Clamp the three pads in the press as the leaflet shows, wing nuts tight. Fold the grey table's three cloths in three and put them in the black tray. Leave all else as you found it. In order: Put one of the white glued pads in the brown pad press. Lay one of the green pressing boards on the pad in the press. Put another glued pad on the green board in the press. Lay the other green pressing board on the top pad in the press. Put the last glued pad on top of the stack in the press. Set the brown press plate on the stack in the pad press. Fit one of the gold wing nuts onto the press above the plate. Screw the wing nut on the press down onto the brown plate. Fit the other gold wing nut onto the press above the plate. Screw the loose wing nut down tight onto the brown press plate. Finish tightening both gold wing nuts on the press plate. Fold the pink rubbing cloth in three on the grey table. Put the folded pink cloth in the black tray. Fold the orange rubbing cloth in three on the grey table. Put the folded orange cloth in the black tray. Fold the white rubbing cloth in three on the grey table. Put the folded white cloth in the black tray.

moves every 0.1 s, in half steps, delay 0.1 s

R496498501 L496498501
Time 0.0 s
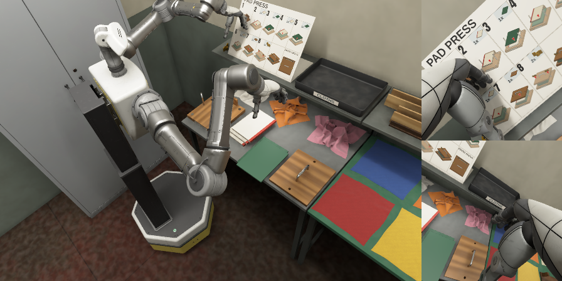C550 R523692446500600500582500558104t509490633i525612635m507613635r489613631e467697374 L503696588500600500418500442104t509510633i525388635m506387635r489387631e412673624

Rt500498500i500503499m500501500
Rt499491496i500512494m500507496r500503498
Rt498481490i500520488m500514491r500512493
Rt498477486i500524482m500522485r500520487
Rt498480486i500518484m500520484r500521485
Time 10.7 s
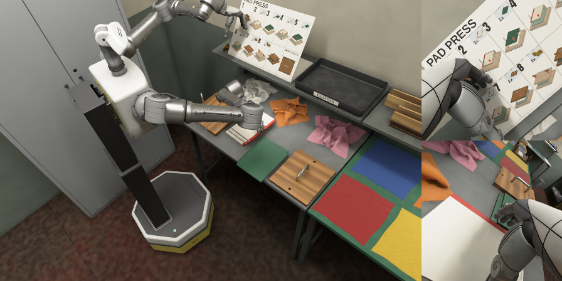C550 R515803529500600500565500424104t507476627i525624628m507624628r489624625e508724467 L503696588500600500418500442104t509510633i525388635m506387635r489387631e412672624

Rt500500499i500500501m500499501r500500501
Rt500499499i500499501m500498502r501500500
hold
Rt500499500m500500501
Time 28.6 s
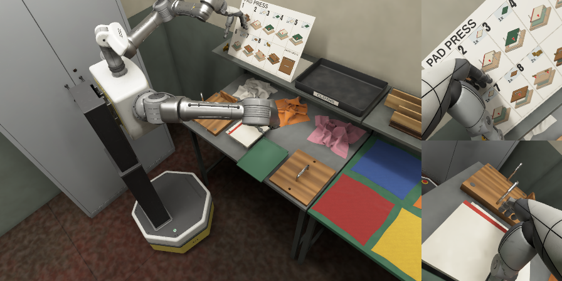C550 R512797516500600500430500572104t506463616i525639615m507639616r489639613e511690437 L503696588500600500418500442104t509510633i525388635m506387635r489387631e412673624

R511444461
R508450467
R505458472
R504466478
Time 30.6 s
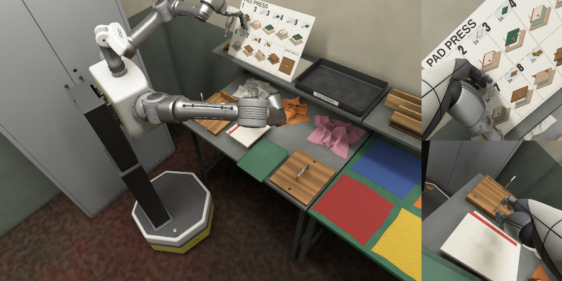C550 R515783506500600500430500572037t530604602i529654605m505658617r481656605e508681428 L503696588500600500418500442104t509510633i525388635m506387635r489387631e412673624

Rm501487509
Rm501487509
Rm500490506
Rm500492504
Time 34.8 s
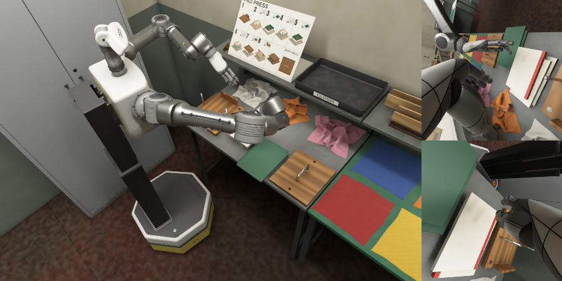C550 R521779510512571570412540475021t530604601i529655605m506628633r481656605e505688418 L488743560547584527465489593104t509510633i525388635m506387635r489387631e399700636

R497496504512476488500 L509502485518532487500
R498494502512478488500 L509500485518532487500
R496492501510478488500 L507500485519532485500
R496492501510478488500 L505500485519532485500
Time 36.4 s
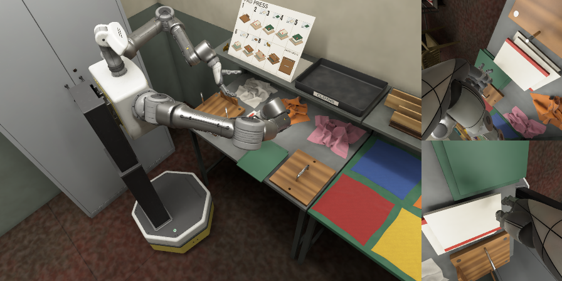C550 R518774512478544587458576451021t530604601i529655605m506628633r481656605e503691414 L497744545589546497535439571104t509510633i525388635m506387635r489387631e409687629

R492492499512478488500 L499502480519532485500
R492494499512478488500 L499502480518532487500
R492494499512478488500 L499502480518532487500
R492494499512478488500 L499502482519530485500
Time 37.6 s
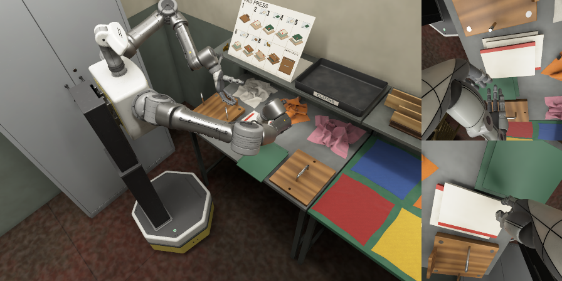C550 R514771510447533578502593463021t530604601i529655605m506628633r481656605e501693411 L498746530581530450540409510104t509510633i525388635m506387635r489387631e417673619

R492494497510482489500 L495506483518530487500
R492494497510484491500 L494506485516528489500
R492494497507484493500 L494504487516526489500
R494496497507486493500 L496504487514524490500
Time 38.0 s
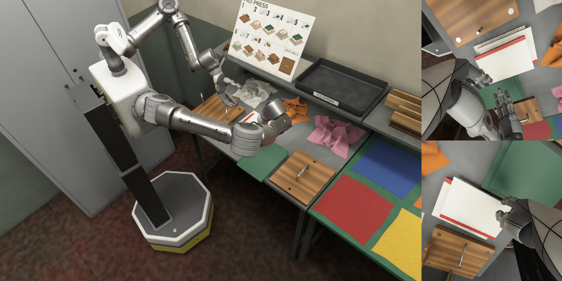C550 R512770509439531573512595470021t530604601i529655605m506628633r481656605e501694410 L497747527573530438531405491104t509510633i525388635m506387635r489387631e420668615

R494496499505488493500 L496504489512520492500
R494496499505490495500 L495502491509516493500
R494496499505492495500 L495502493507512493500
L496500497505508495500
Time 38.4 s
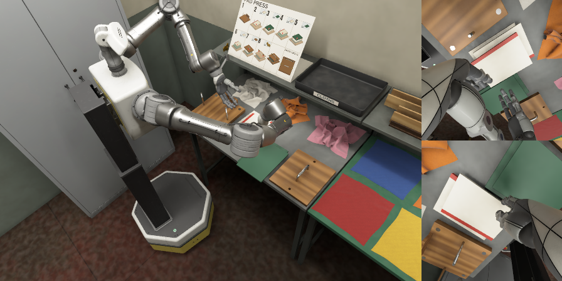C550 R512770509435531570518595475021t530604601i529655605m506628633r481656605e501694409 L497748524566531432525405481104t509510633i525388635m506387635r489387631e422665612

hold
hold
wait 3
L494498501
R496498501500498500500
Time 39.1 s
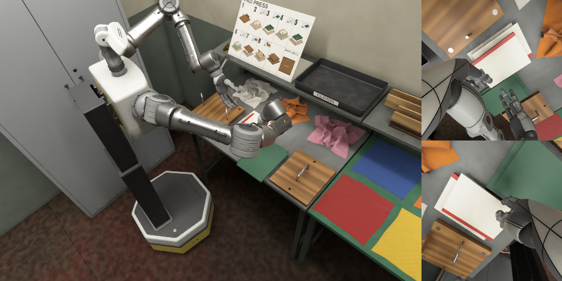C550 R512770509435531570519595475021t530604601i529655605m506628633r481656605e500694409 L497748524565531431523405480104t509510633i525388635m506387635r489387631e422665612

hold
L496498499
hold
hold
Lt502489503i501492497m500496500r500499500
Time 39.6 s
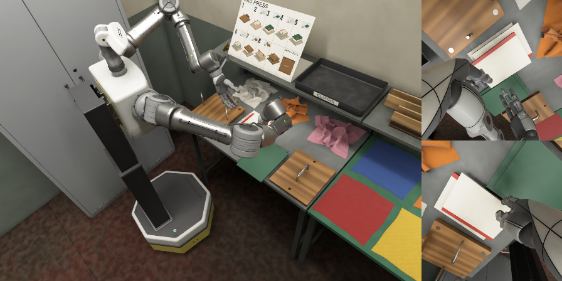C550 R512770509434531569519595476021t530604601i529655605m506628633r481656605e501694409 L497748524565531431523405480104t509510633i525388635m506387635r489387631e422665612

Lt507457505i502478489m500482497r499491498
Lt513421494i503466478m499467490r497476490
Lt518407473i503468475m498458480r495471485
Lt515428466i502478481m498471483r494470480
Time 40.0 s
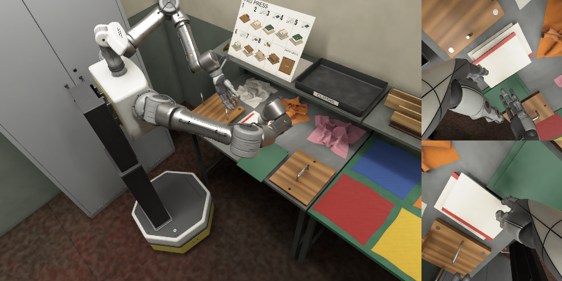C550 R511770509434531569519595475021t530604601i529655605m506628633r481656605e501694409 L497748524565531431523405480065t521437631i528357618m506353626r486364623e422665612

Lt509462474i501490490m499485488
Li500496495m500492492r497490490
Lt502494493i500497496r499496495
Lt501496496m501510508
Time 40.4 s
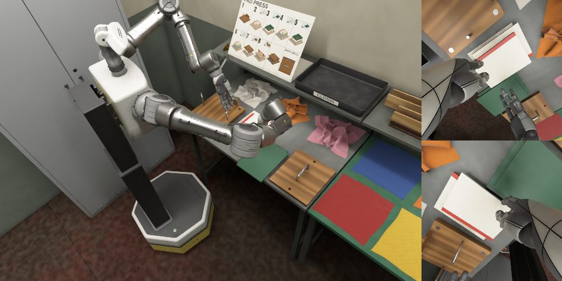C550 R511770509434531569519595475021t530604601i529655605m506628633r481656605e501694409 L497748524565531431523405480039t530398604i528349610m505335611r481345607e422665612

Lm502512511
Lm501512511
Lm501513509
Lm500513509
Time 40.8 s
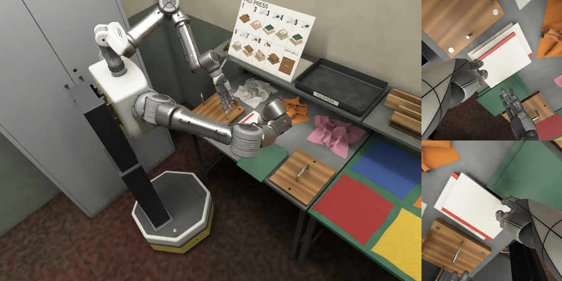C550 R512770509434531569519595475021t530604601i529655605m506628633r481656605e501694409 L497748524565531431523405480030t530395601i528349609m506351625r481344606e422665612

Lm500511507
Lm500509504
Lm500505502
Lm500504501
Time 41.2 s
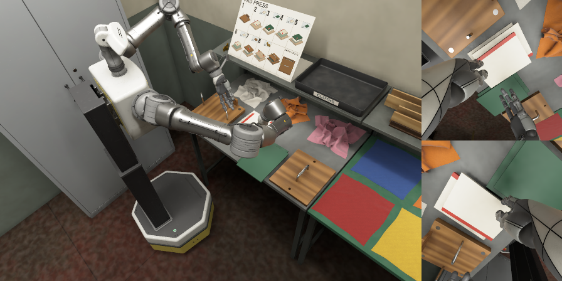C550 R511770509434531569519595475021t530604601i529655605m506628633r481656605e501694409 L497748524565531431523405480022t530395601i528349609m506365632r481344606e422665612

Lm500504501
hold
Lm500504500
Lm500504500
L496502501
R498508502 L498518500
R496518501 L498540498
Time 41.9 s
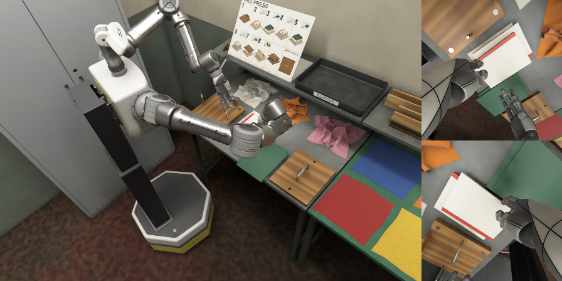C550 R512770509434531569519595476021t530604601i529655605m506628633r481656605e501695410 L497750524565531431523405480019t530395601i528349609m506372633r481344606e422666612

R496526501500502500500e505512509 L500560498
R495530503 L498570498
R495530503 L499576496
R493530503 L499576496500500500500
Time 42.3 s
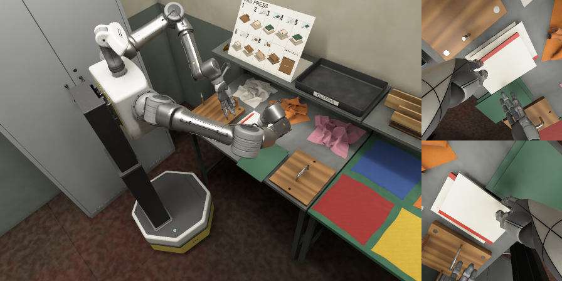C550 R511777509435530569518595476021t530604601i529655605m506628633r481656605e501697411 L497764524565531431523405480019t530395601i528349609m506372633r481344606e425681613

R493526503 L501574496
R493524503 L500566498e507572495
R495522503 L499558496e505564493
R496522501 L498550498e503552492
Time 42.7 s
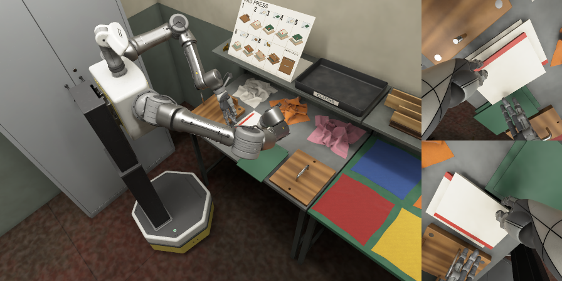C550 R510782510435530569518595475021t530604601i529655605m506628633r481656605e502701412 L498778523565531431524405479019t530395601i528348609m506372633r481344606e426695613

R496518501 L501542496e504542490
R496516501 L500534498e504534490
L498520498
hold
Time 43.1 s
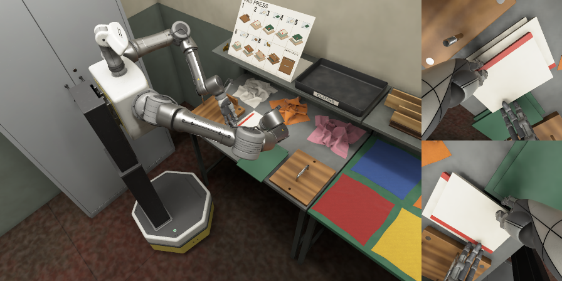C550 R510786510435531569518595476021t530604601i529655605m506628633r481656605e502703413 L499786522565531431523405479019t530395601i528348609m506372633r481344606e426703611

hold
hold
R493498503 L502498500498498502500
R491498507 L506498501497494504500
R488498510 L508500499495492503500
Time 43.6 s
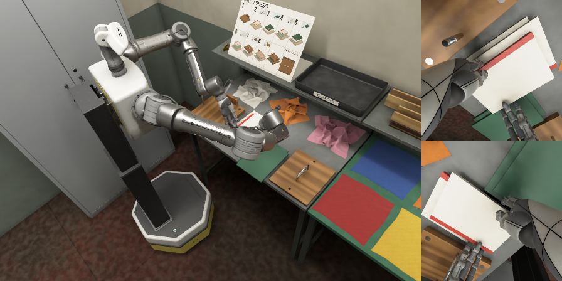C550 R510786511435531570519595475021t530604601i529655605m506628633r481656605e502703413 L499786522565531431525405481019t530395601i528348609m506372633r481344606e426703611

R490498511 L508500499495492503500
R490498509 L508498499497492504500
R490498509 L508498499497494504500
R491498507
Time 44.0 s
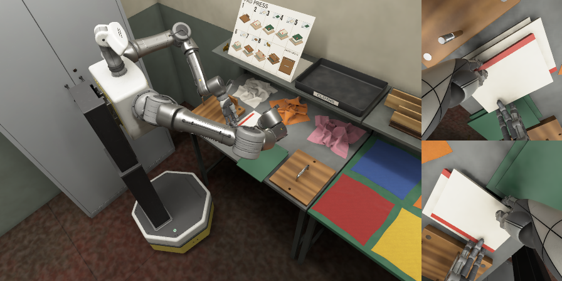C550 R509786512435531569519595475022t530604601i529656603m506628633r481658603e503703414 L501786522568532434529406484020t530395601i528347607m506372633r481343604e427702609

hold
hold
hold
R491498507 L503498494
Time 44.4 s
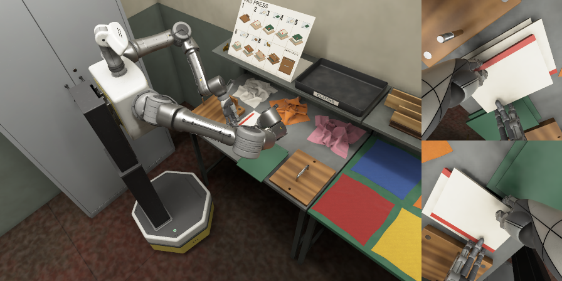C550 R508786512435532569520595474022t530604601i529656602m506628633r481658603e503703414 L502786522568533435530406484020t530395601i528347607m506372633r481343604e428702609

R488496510 L506496491
R488492512 L506492489i501499498
R488488512 L506488491
R488484510 L505482493
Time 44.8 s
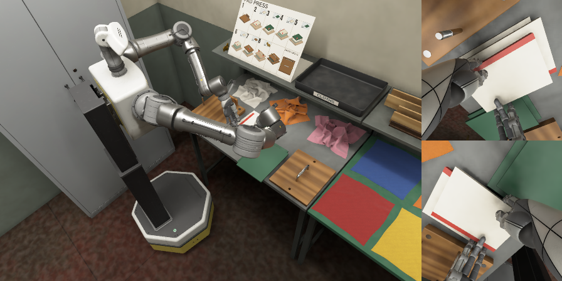C550 R508785513435533569520594474023t530604601i529659600m506628633r481661600e503702415 L503786522568534435531406484021t530395601i529345604m506372633r482341601e429700608

R489480506 L503478492
R491478507 L501478492
R491478507 L501478494
R491480507 L503480494
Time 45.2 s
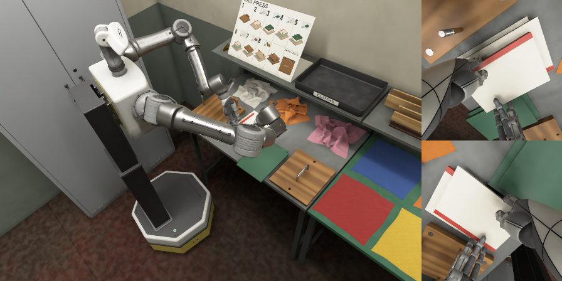C550 R507782513435533569520594473023t530604601i529659599m506628633r481661599e503700414 L503782521568534435531406483021t530395601i529344604m506372633r482340601e429696607

R491482507 L503482494
Ri499495506 L501486494i499501501
hold
Rr501494507
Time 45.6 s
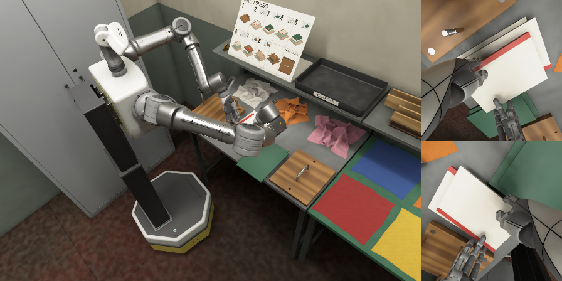C550 R507780513435533569520594474023t530604601i529659599m506628633r481661599e503699414 L503780521568534435531406483021t530395601i529344604m506372633r482340600e429694608

Lr500505506
Ri500496505
R493502507i500497505 L501500492497500495500
R493508507 L500506490497504493500
R493512505 L498510488497506491500
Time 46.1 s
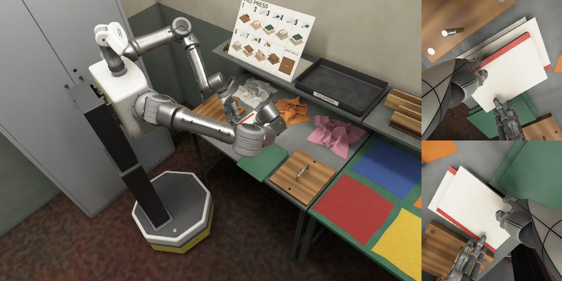C550 R507781514435533569520594474023t530604601i529659600m506628633r481661599e503699414 L503781521567534434530406482021t530395601i529344604m506372633r482340600e430695607

R491512505i500496504 L498510488499506492500
R496512501i500499501r499499501 L495512493501504494500i501498498r499500501
R498510502 L494510497501504496500
R496508501 L494508497501504496500
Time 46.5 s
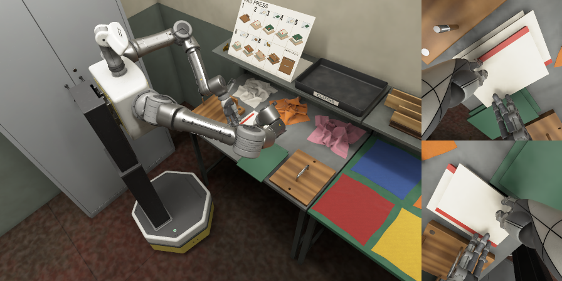C550 R507783514435531569519595475021t530604601i528654605m506628633r481655606e503702414 L503783519566532432525405481020t530395601i529347607m506372633r482345607e430699607

R496512499 L494510497501504496500r499499498
Lr499498497
Rr500502499 L500510500i500498497r498497495
Lr498496495
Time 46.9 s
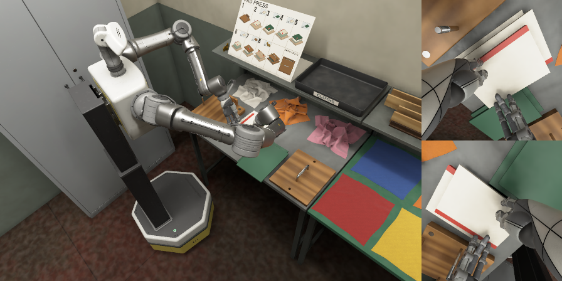C550 R507783514436533569521594474020t530604601i528653607m506628633r481654608e503701415 L502783519564533431525406478019t530395601i529348608m506372633r482346608e430697606

hold
L498508500r499495495
R501510494 L493508503
R508510487 L488510510i500496495r499494494
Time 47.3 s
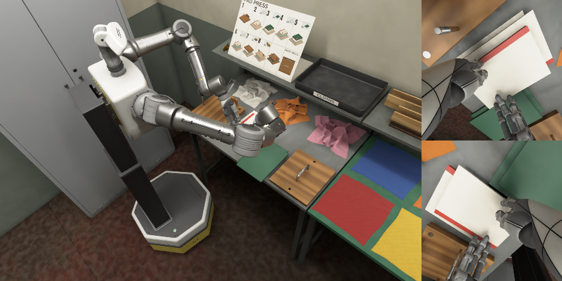C550 R507784514436534569521594473020t530604601i528652608m506628633r481653610e503701415 L502784519564533431526406478019t530395601i529349610m506372633r482348610e430697606

R515512482 L485510520r498493492
R523512484i501505494r500505493 L485512528i500494493r498491489
R527510494i501506493r500507492 L495512532i501493491r499489487
R529510507e509512520 L509510530i501497496r501493492e492508511
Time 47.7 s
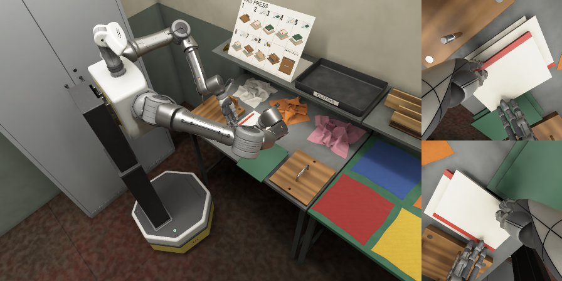C550 R511785512435532569519595474020t530604601i528652607m506628633r481654608e503703415 L500785523565532431525405480020t530395601i528347607m506372633r481344606e427700610

R525502518 L520500526e500496502
R517496519 L516498523i500498497r501502502e502492498
R513496516 L513496518e505492495
R511496516 L512496514
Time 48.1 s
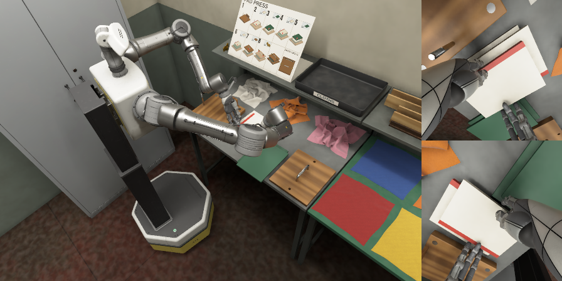C550 R516786515435531569518595475021t530604601i529655605m506628633r481657605e505705419 L504786528565531431524405480019t530395601i529348609m506372633r481344606e427698611

R510498514 L512498512
R511500510 L509500510
R505500505 L503500507
hold
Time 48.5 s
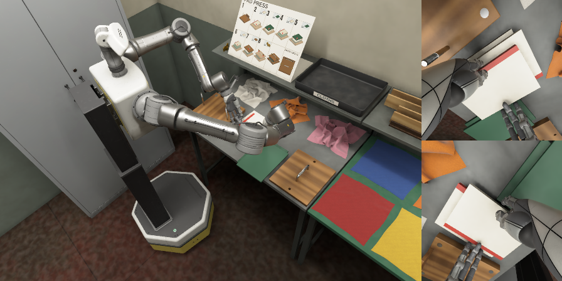C550 R519786517435531569518595475021t530604601i529655605m506628633r481657605e506706421 L506786530565531431524405480019t530395601i528348609m506372633r481344605e427697610

hold
hold
R493498505 L503498496
R490498511 L509498493500498502500
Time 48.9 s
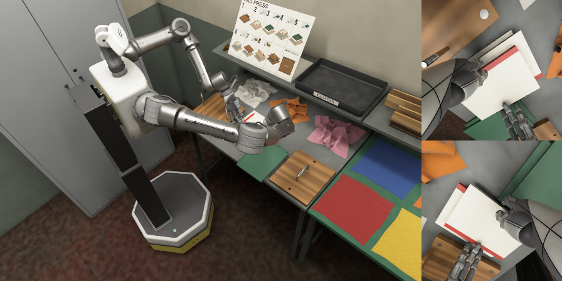C550 R518786518435531570519595475021t530604601i529655605m506628633r481657605e506706421 L506786530565531431524405480019t530395601i528348609m506372633r481344606e427696610

R488498512500502500500 L514498490498496502500
R488498510 L513498492498494502500
R486498510 L513500492498496502500
R486498512 L514498490498496502500
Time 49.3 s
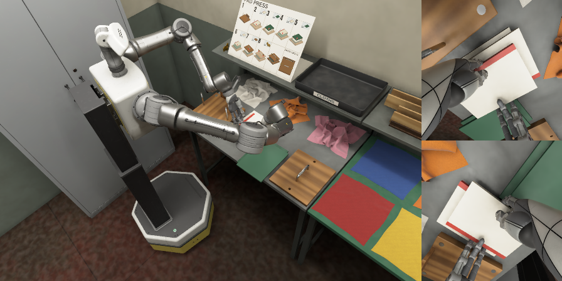C550 R517786520436531570519595475022t530604601i529657602m506628633r481659603e506705422 L510786529567532433526405481020t530395601i528346606m506372633r481342603e430695606

R486498514 L514498488
R487500514502502502500r500497504 L514498488496498499500
R488500512 Li501501501
L508498491
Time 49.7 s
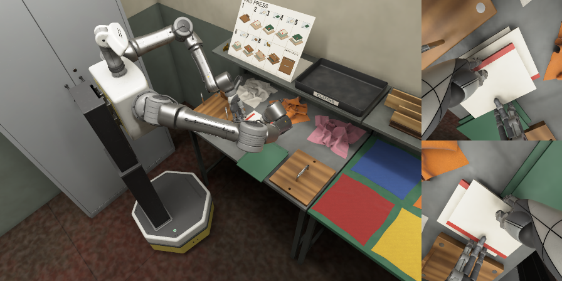C550 R516786521437534570520594473023t530604601i529659599m506628633r481661600e506705423 L512786528567534434530406481022t530395601i528343603m506372633r481339600e433691602

Lr501505506
hold
R491498507 L506496491
R491492507 L506492491
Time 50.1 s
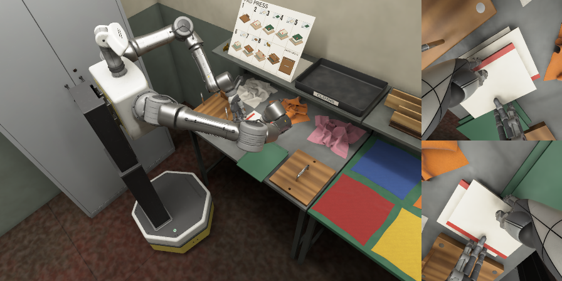C550 R516786521437534570520594473023t530604601i529659599m506628633r481661600e506705423 L512786528566535434530407481022t530395601i528343603m506372633r481339600e433690601

R491486507 L505486493
R490480509 L503478492r500505506
R488474508r500495506 L501472492r499505507
R488470508 L501468492i499502502
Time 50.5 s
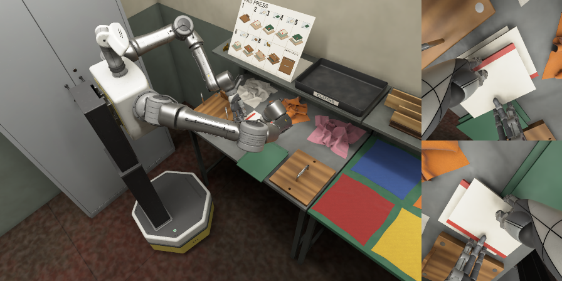C550 R516783521437534570520594473023t530604601i529660598m506628633r481661599e506703422 L512783528566534434530406481022t530395601i529343603m506372633r482339599e433688602

R491470507 L503468492
R491472507 L503470492495498495500
R490476509 L503474492
R490484509
